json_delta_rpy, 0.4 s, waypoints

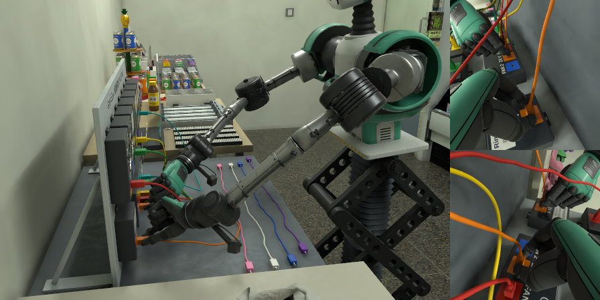R 663 115 835, 86 3 -51, -4 100 -1, 2, tips 17 36 124, 16 60 125, 6 45 62, -10 43 56, -22 42 51. L 666 294 836, 86 -3 -51, 4 100 1, 2, tips 16 -35 124, 16 -60 125, 6 -45 62, -10 -43 56, -22 -42 51. Base. Camera 626 1168 1336, -15 -93 -32, -99 16 -1

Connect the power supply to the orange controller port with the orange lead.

{"right": {"position": {"x": -1.1, "y": 0.6, "z": 0.6}, "rotation": {"roll": -0.1, "pitch": -0.1, "yaw": -0.4}, "grip": 0.06, "thumb": {"thumb_x": 0.0, "thumb_y": -3.5, "thumb_z": 0.5}, "index": {"index_x": -0.2, "index_y": 2.7, "index_z": 0.4}, "middle": {"middle_x": 0.8, "middle_y": -0.3, "middle_z": 0.7}, "ring": {"ring_x": -0.1, "ring_y": 0.1, "ring_z": -0.3}, "little": {"little_x": 0.4, "little_y": 0.0, "little_z": 0.1}}, "left": {"position": {"x": -1.4, "y": -0.2, "z": 1.0}, "rotation": {"roll": 0.0, "pitch": -0.1, "yaw": 0.2}, "grip": 0.07, "thumb": {"thumb_x": 0.4, "thumb_y": 3.4, "thumb_z": 0.5}, "index": {"index_x": 0.3, "index_y": -2.3, "index_z": 0.1}, "middle": {"middle_x": 0.0, "middle_y": 0.0, "middle_z": -0.1}, "ring": {"ring_x": -0.2, "ring_y": 0.5, "ring_z": 0.2}, "little": {"little_x": 0.4, "little_y": 0.0, "little_z": 0.1}}, "base": {"forward": 0.5, "left": 0.0, "turn_left": 0.0}}
